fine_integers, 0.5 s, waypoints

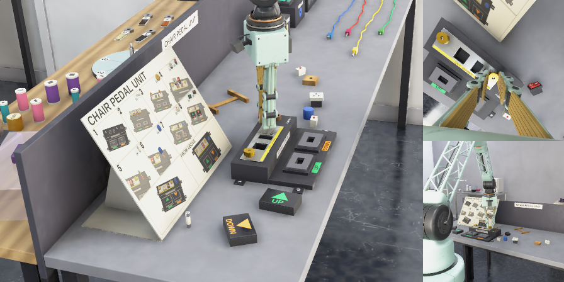R 740 170 79, 0 0 -100, 52 -85 0, 23. Camera 274 1689 864, 33 -82 -47, -94 -35 -6
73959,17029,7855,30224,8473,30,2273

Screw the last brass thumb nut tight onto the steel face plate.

74011,16929,7964,28122,14018,68,3811
